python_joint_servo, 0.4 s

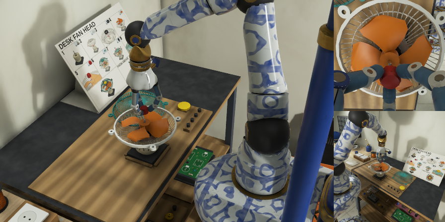R joints 63 27 70 112 -28 61 -132, 454 -43 195, 1 2 -100, -87 48 0, 21, tips 0 -17 146, 16 9 146, -17 10 146. Torso joints 557. Base. Camera -107 801 960, 39 -69 -61, -88 -47 -4
arm.servo_j([1.102, 0.466, 1.223, 1.953, -0.487, 1.064, -2.304])
arm.gripper.move(0.021)
arm.move_thumb(0.000, -0.017, 0.146)
arm.move_index(0.016, 0.009, 0.146)
arm.move_middle(-0.017, 0.010, 0.146)
torso.move(0.557)
base.move(0.000, 0.000, 0.000)

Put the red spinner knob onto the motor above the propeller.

arm.servo_j([1.050, 0.491, 1.173, 1.981, -0.537, 1.019, -2.260])
arm.gripper.move(0.006)
arm.move_thumb(-0.001, -0.004, 0.140)
arm.move_index(-0.002, 0.001, 0.136)
arm.move_middle(0.003, -0.001, 0.135)
